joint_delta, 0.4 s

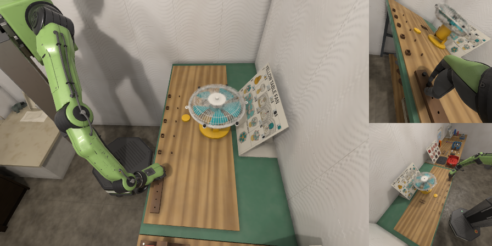R joints -46 52 37 52 53, 63 -617 39, 12 0 -99, 99 -2 12, 9, tips 15 30 124, 15 64 126, 6 44 74, -10 40 66. Torso joints 903. Base. Camera -38 -991 887, 38 48 -79, 73 -68 -7

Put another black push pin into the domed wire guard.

R505497497501497494t500503500i500493500m500500500r500500500 B500500500
